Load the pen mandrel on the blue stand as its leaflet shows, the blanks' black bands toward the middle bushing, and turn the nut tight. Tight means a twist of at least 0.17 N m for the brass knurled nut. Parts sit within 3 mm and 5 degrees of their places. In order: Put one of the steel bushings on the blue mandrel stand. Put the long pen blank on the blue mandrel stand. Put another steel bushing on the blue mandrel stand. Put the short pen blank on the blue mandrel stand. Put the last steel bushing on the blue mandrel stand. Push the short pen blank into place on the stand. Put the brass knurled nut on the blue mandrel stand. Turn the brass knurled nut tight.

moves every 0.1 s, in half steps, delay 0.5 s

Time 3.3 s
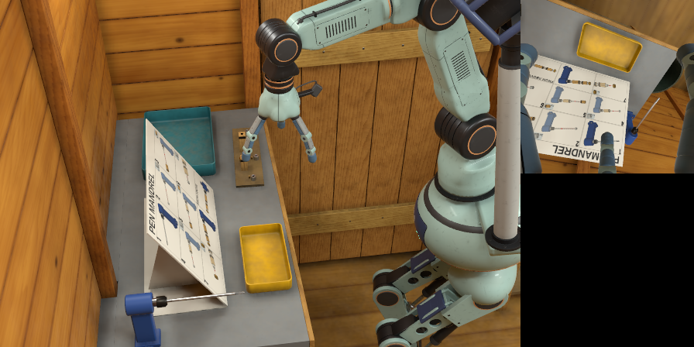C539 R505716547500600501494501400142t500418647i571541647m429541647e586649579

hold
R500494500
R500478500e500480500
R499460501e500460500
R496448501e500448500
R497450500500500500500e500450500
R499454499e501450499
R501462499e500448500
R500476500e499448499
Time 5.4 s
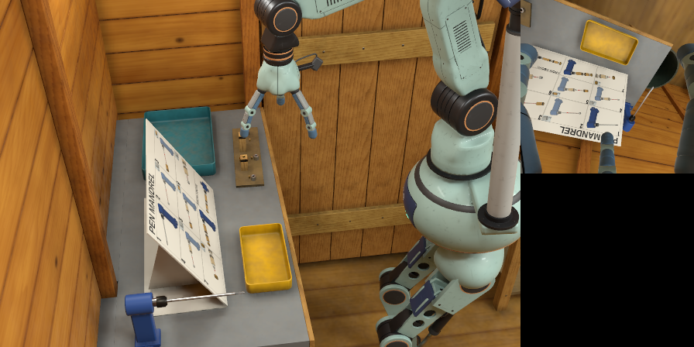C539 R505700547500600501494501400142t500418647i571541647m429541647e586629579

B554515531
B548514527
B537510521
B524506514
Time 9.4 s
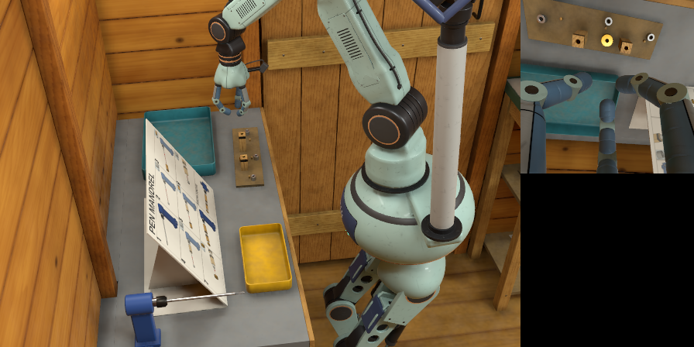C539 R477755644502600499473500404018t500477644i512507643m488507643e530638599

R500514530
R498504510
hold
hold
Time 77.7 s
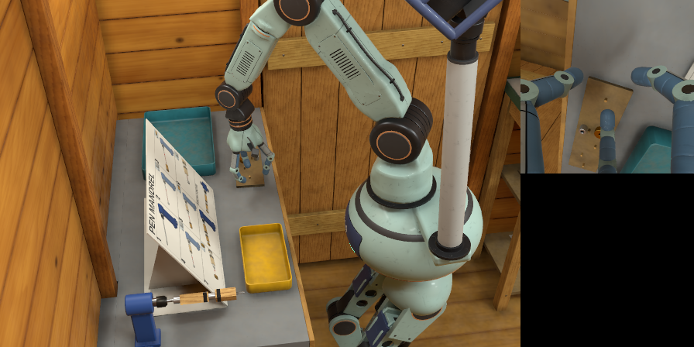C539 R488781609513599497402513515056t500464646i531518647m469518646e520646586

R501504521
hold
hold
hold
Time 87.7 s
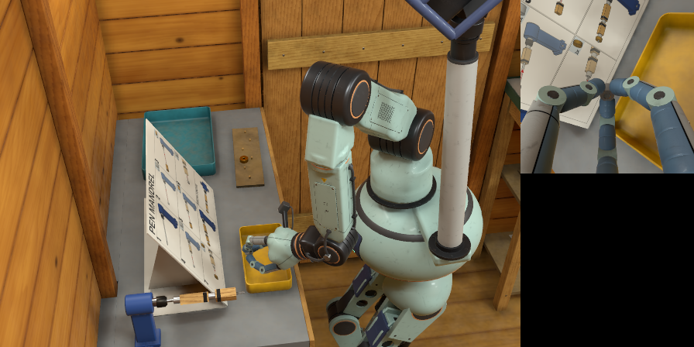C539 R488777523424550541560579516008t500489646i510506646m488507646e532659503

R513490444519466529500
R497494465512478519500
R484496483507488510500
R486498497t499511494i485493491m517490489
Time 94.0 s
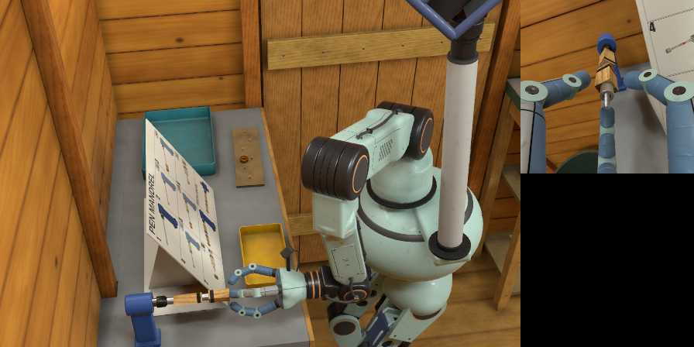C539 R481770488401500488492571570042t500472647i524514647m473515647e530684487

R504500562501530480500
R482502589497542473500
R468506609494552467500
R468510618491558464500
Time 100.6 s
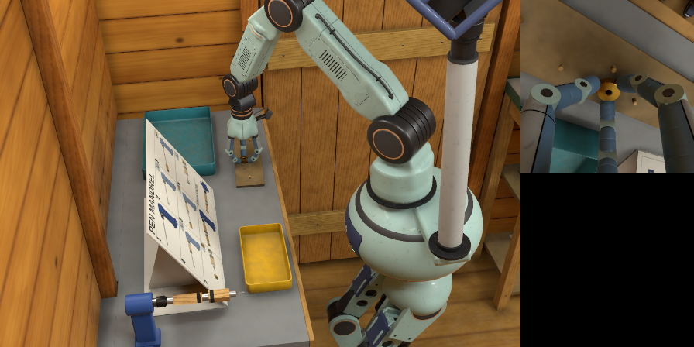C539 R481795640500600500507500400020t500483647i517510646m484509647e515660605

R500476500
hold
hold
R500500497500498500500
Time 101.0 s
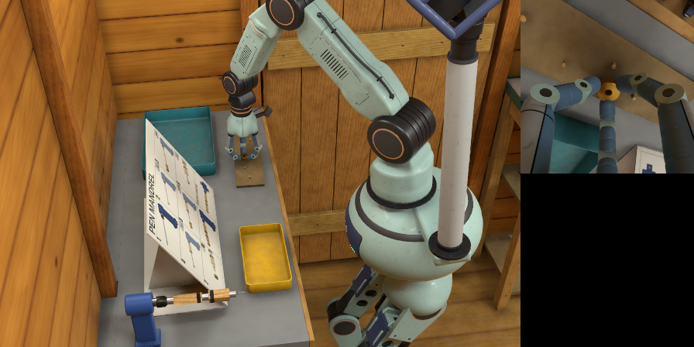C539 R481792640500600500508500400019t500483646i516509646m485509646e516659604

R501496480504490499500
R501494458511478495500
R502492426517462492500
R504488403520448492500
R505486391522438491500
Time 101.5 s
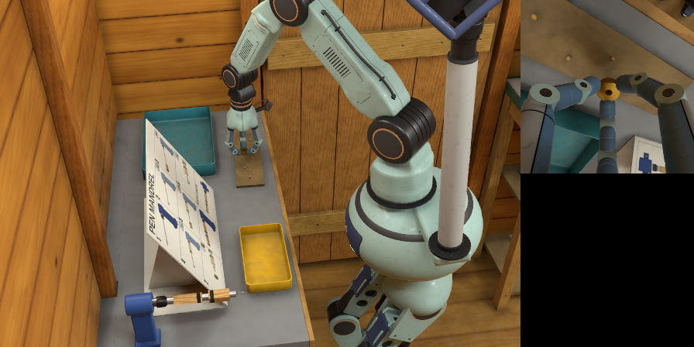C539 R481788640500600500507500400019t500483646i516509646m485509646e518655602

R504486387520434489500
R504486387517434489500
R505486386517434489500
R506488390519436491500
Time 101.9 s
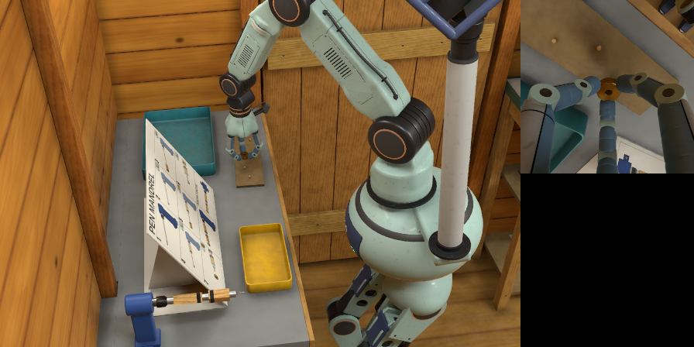C539 R482787634502600506520505402019t500483646i516509646m485509646e518652595

R506488390522434491500
R505490391524434491500i487491493
R505492394526436495500
R505494397528438498500
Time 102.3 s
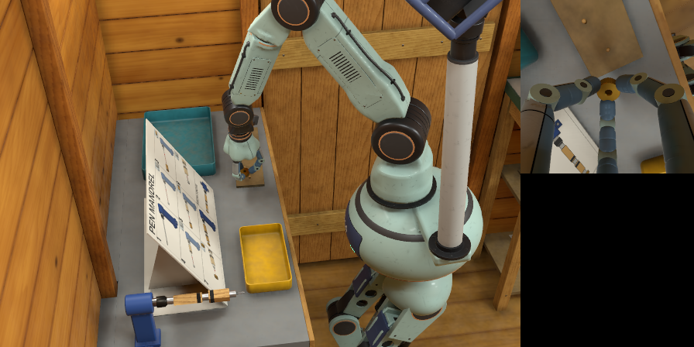C539 R482783607501597524567517428019t500483646i516509646m485509646e518645577

R506496395530438500500
R506498395532440502500
R506496398535442505500
R509496401535442508500
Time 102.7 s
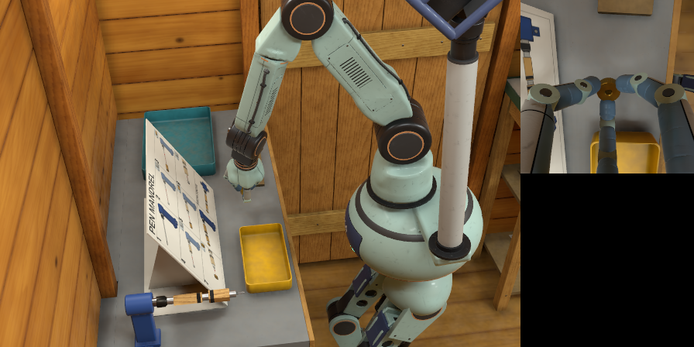C539 R483780583492592539594520472019t500483646i516509646m485509646e520642559

R511498404535442511500
R514498407536442512500
R514496410538442514500
R515496414536444515500
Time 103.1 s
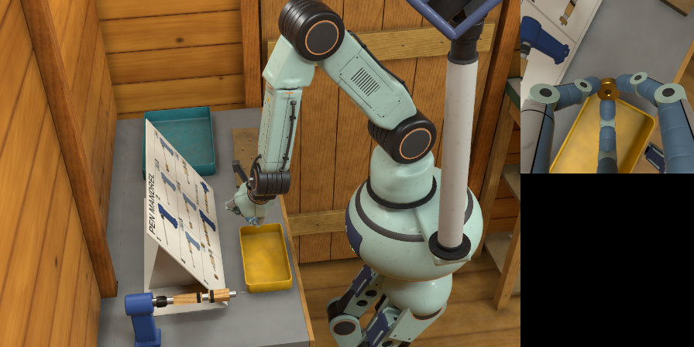C539 R484779560471581551595521522019t500483646i517509646m486509646e522644540

R518496417538446517500
R522492419540444520500
R525492422539446521500
R526492426539448521500
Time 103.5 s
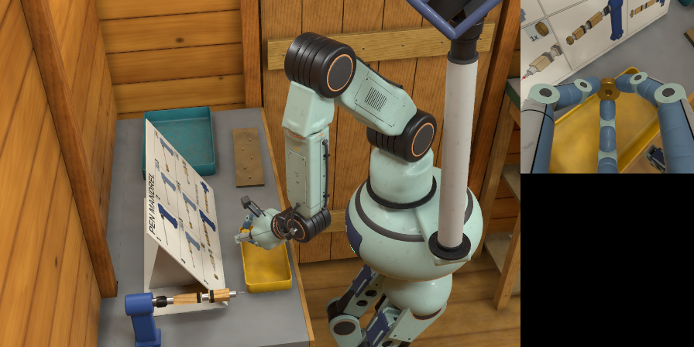C539 R485778541445565552577516561019t500483646i517509646m486509646e525652517

R528490424542448524500m512492494
R528488427543450525500
R528490430542454527500
R523492440536462527500
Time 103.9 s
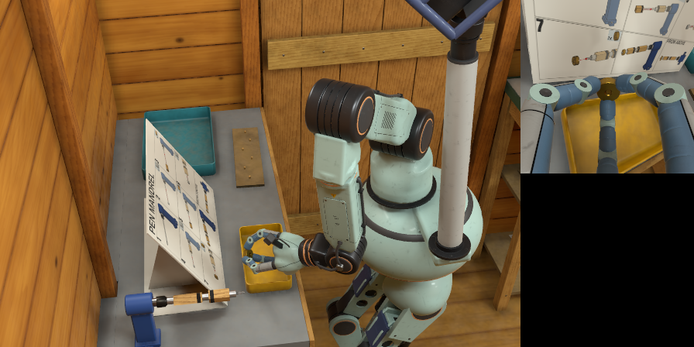C539 R489776519416540536539498592019t500483646i517509646m486509646e534664497

R516494452529470522500
R498496469518482513500
R485498484510490507500
R486498497504496504500
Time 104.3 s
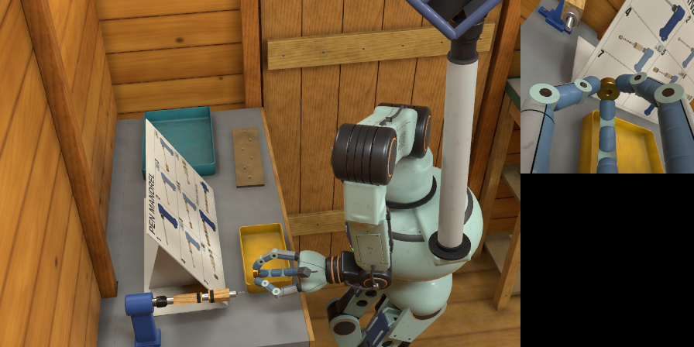C539 R494773504403520513508476597019t500483646i517509646m485509646e543677484

R494500500
hold
hold
hold
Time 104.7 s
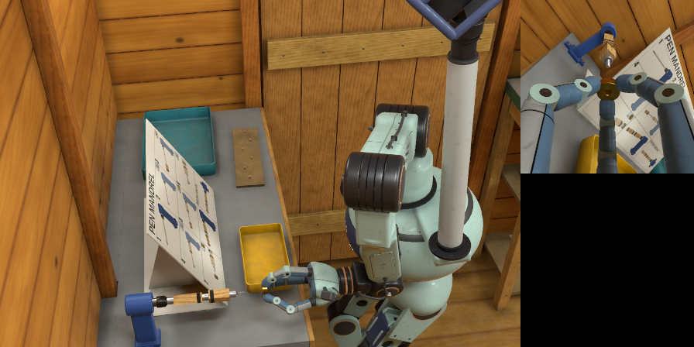C539 R498771491401503490490452587019t500483646i517509646m485509646e546686478

R496498498
R492498497500498500500
R490498498
R490500498
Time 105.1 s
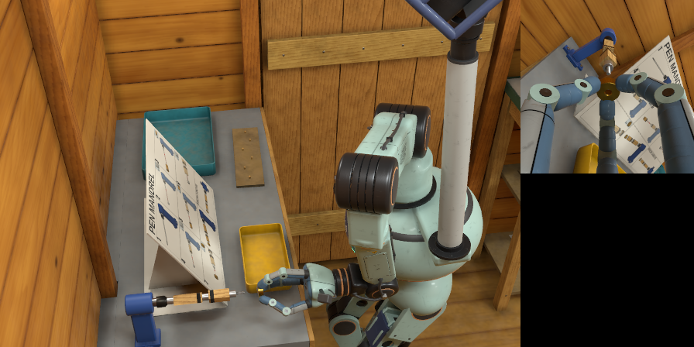C539 R496771490401500487489450586019t500483646i517509646m485509646e543687479

R490500498
R489500500
R489500500
R490500498
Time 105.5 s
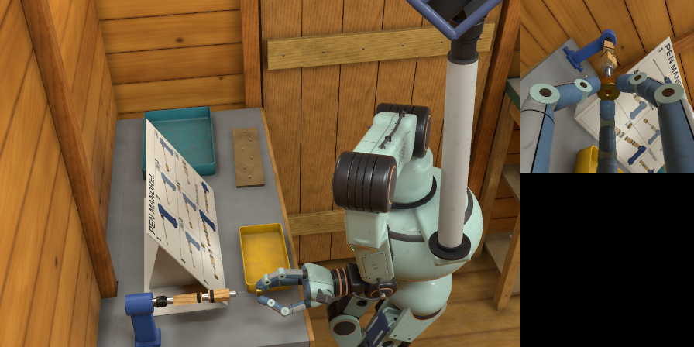C539 R495771489401500486488450586019t500483646i517509646m485509646e542686479

R490500498
R490500498
R490500498
R490500498
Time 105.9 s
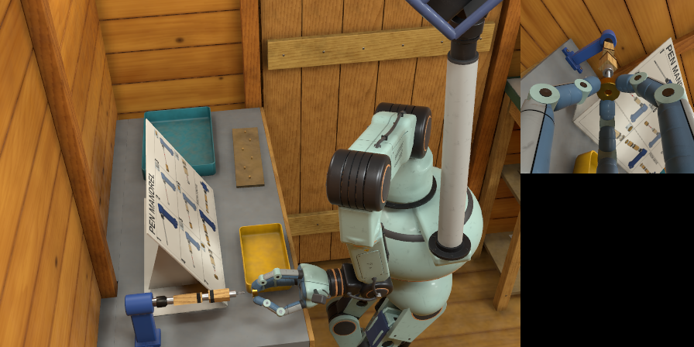C539 R492771489401500486488450586019t500483646i517509646m485509646e540686480

R489500500
R489500500
R490498498
R490500498
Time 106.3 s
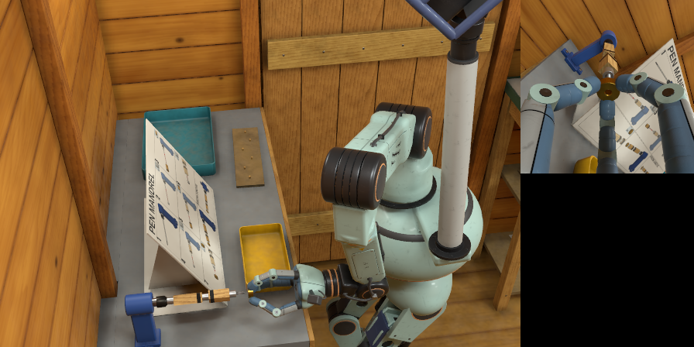C539 R490771489401500486488450586019t500483646i517509646m485509646e538686482

R492500500
R492500500
R490500498
R487500498
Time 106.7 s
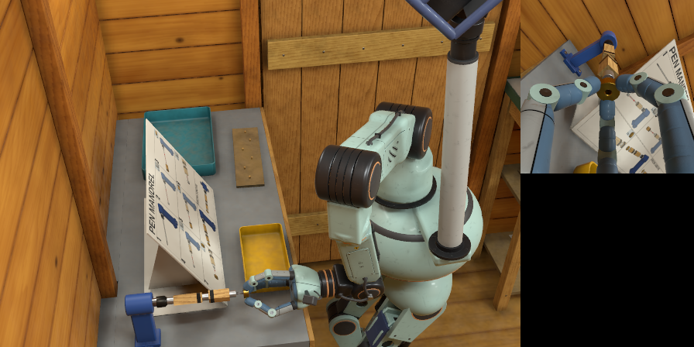C539 R488771489401500486488450586019t500483646i517509646m485509646e535686483

R489500500
R490500498
R500500500
Rt501510496
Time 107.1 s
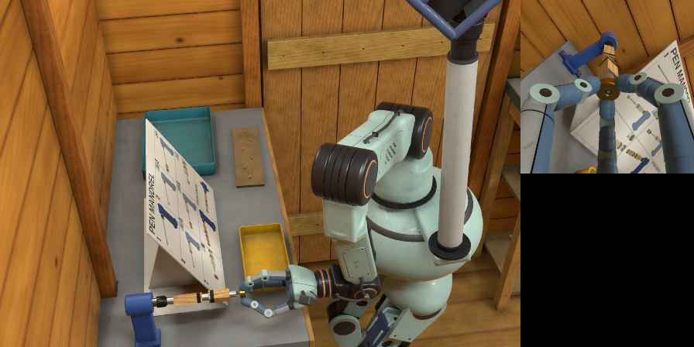C539 R486771488401500486488450586019t500483646i517509646m485509646e534685484

hold
hold
hold
hold
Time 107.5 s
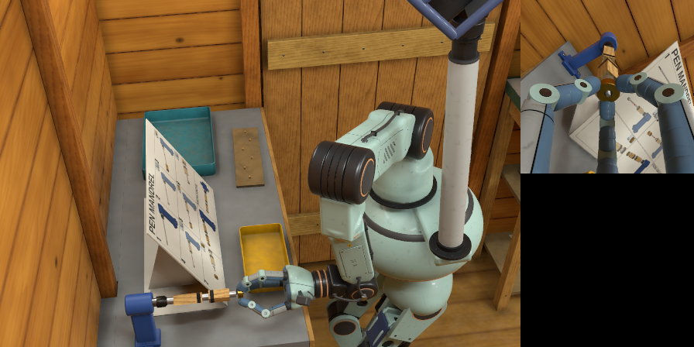C539 R485770488401500486488450586019t500483646i516509646m485508646e532685485

R499500499480500497500t501516492i480487488m519489488
R499500499456500494500t501520489i475485483m524486484
R499500499425500491500t501521489i475485483m524485483
R499500499401500488500t501521489
R499500499390500485500t501520489
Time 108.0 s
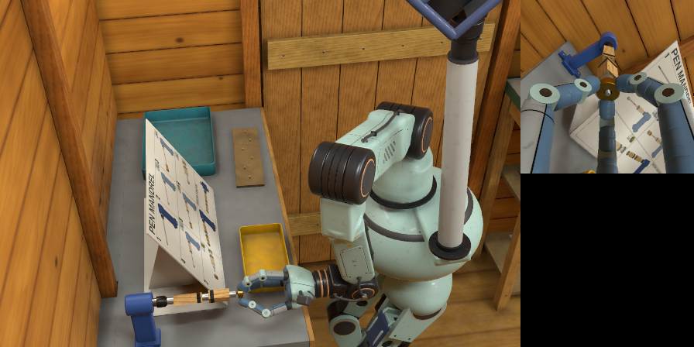C539 R485770488401500486488450586019t500483646i516509646m485508646e533685484

R499500499390500485500
R499498499387500485500
R499498499389500487500
R499498499387500485500
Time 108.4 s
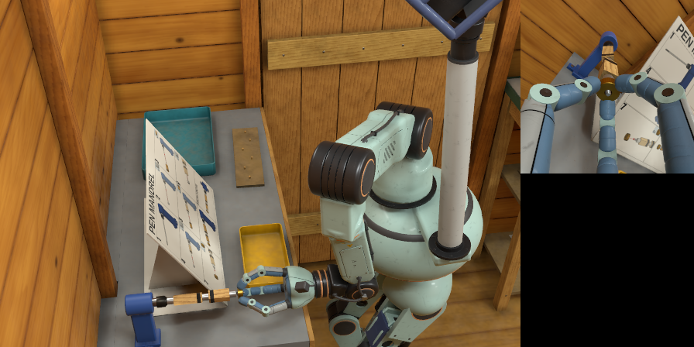C539 R485770488401500486487479597018t500483646i516508646m486508646e533685485

R500498500387500485500
R500498500389500487500
R500500500387500485500
R499500501387500485500
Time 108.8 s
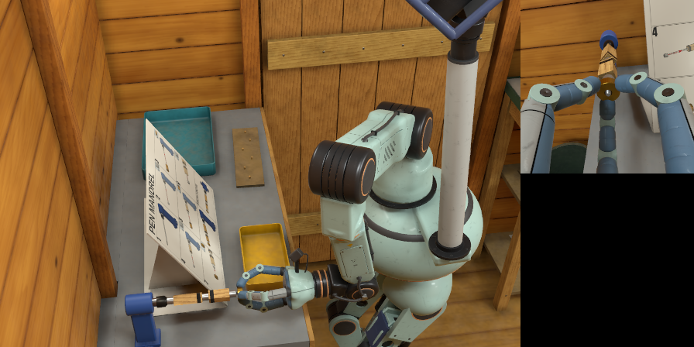C539 R485770488401500486490567574018t500484646i516508646m486508646e533685485

R499500501387500485500
R499500501390500485500
R499500501390500485500
R499500501387500485500
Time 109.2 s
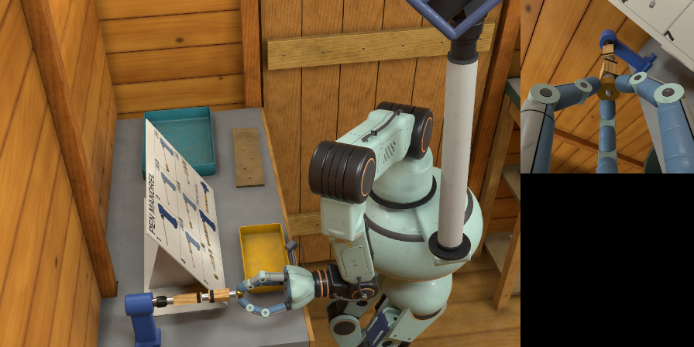C539 R485770488401500486500600499018t500484646i516508646m486508646e533685485

R499500501389500487500t501520489i475484482m523485484
R499502501387500485500
R499502501390500485500t501520489
R499502501389500487500t501520489
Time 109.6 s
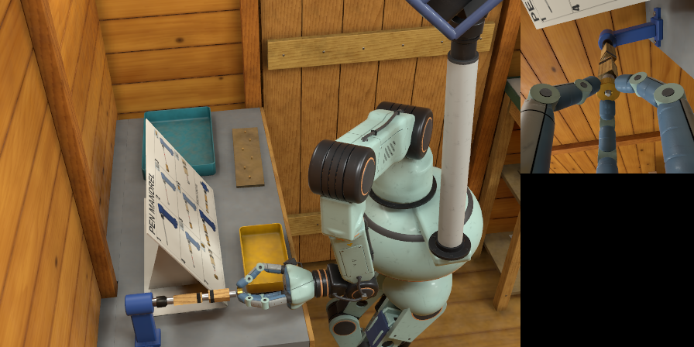C539 R485770488401500486509573432018t500484646i516508646m486508646e533685485

R500502500386500487500t501520489
R500502500387498485500t501520489
R500502500397498487500t501520489
R499502499437500491500t501520489
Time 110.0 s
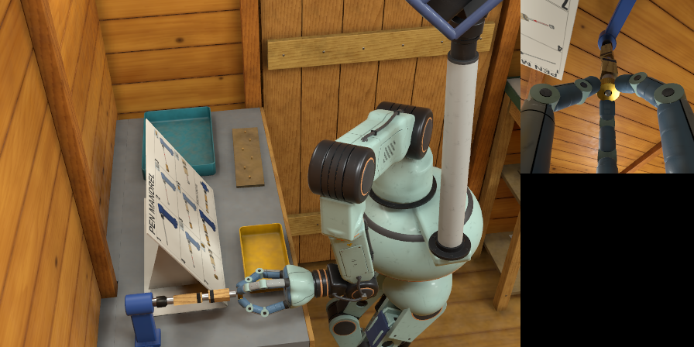C539 R485770489401500487513486402018t500484646i516508646m486508646e533685485

R499500499477500496500t501520489
Rt501520489
Rt501520489
Rt501516492i480488488m517489489
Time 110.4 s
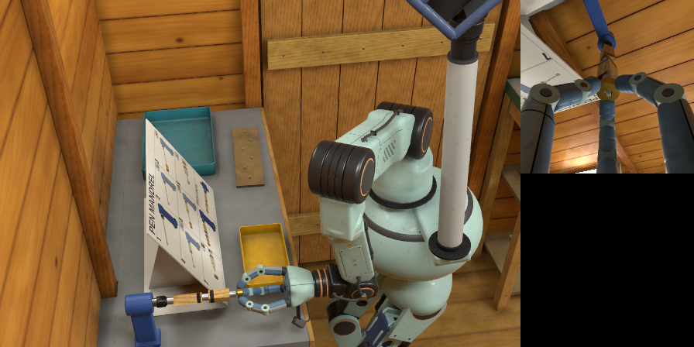C539 R485770489401500487507416446018t500484646i516508646m486508646e533685485

R500502500503500500500t500505498i493496497m506496497
R500502500507500502500t500499500i501500500m499500500
R499500499524500502500t500497500i503501500m498501500
R497500500547500506500t500495500i504502500m496502500
R499500501578500510500t500494500i505503500m495503500
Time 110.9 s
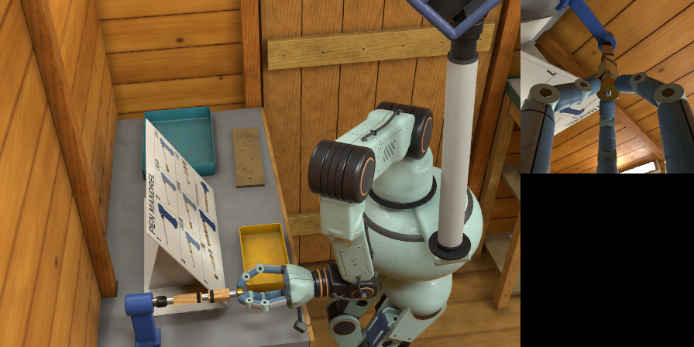C539 R485770489401500487505407463018t500484646i516508646m486508646e533685485

R500500500602500512500t500495500i503502500m495503500
R500500500613500512500i501501500m497502500
R499500499617500514500m499501500
R499500499617500514500
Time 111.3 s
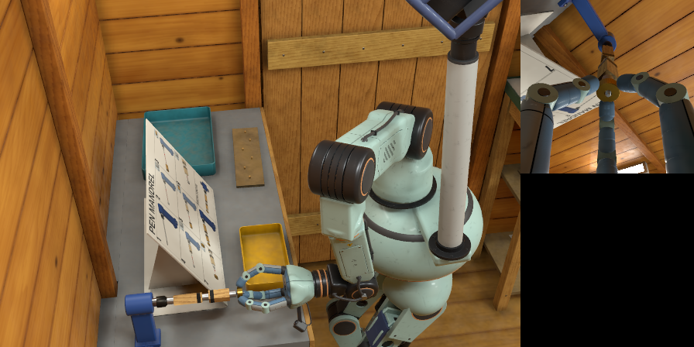C539 R485770488401501487506413451023t500481646i518510646m483509646e533685485

R500500500617500514500
R500498500617500514500
R499498499614500513500
R499500499616500515500
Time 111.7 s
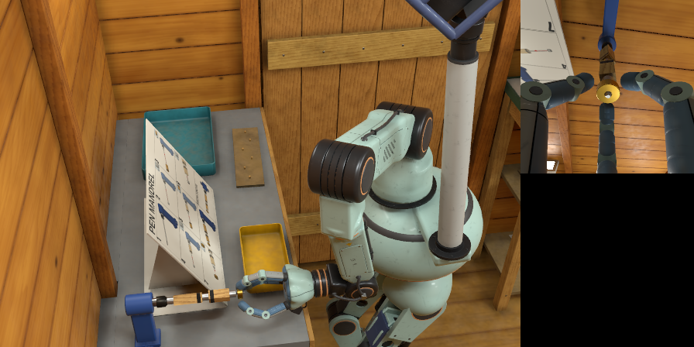C539 R485770489401501487512461409033t500476646i522512646m479512646e533684485

R500500500617500514500
R499500501617500514500
R499500501616500515500
R499500499616500515500
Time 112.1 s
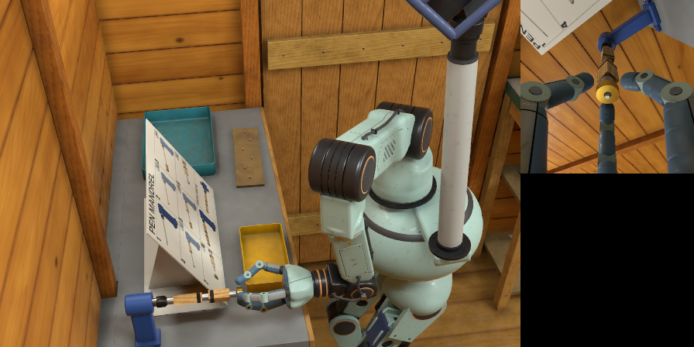C539 R484770489401502488511556418033t500475646i521512646m479512646e533684485

R499500499614500513500
R500500500616500512500
R499500501618500512500
R500500500616500512500
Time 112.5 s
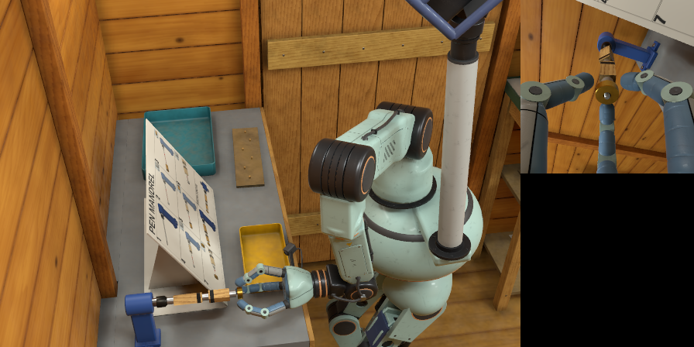C539 R484770489401501488503598480033t500475646i521512646m479512646e533684485

R500500500614500513500
R500500500616498512500
R499500501616500512500
R499500501614500513500
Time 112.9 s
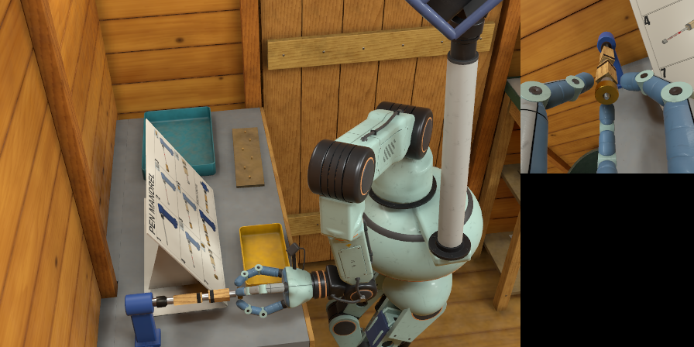C539 R484770488401500489493578562033t500475646i521512646m479512646e533685485

R499500499617500514500
R499500499617500514500
R500500500616500512500
R499500501616500512500
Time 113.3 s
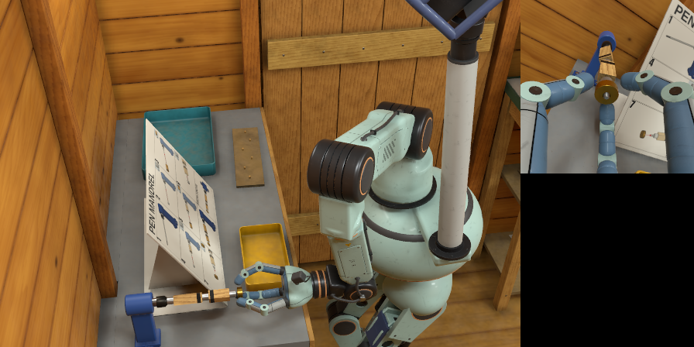C539 R484770488401500488488491599033t500475646i521512646m479512646e532684485

R499500501610500512500
R500500500568500508500
R500500500521500502500
R500500500503500500500
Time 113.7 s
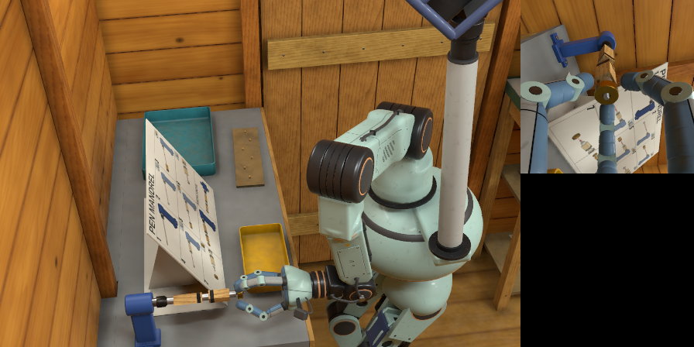C539 R483770488401500488493417556033t500475646i521512646m479512646e532685485

hold
Rt500504500i497498500m504498500
hold
R500500500496500498500t500504500i497498500
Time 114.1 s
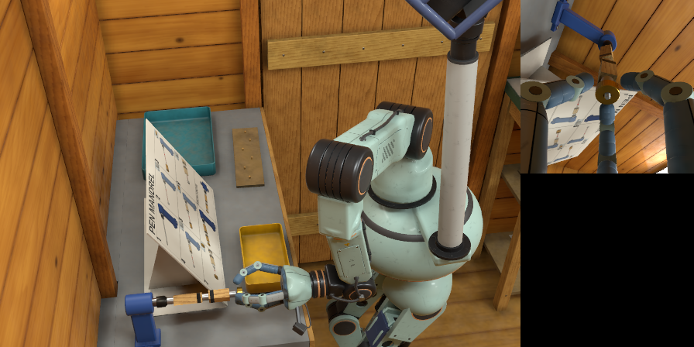C539 R483770488401500488500400496033t500475646i521512646m479512646e532685485

R500500500493500498500t500504500i496498500m504498500
R500500500490500498500t500504500m504498500
R500500500483500499500t500504500i496498500m504498500
R500498500470500498500t500499500i501501500m504498500
R500498500438500492500t500505498i494497497m505497497
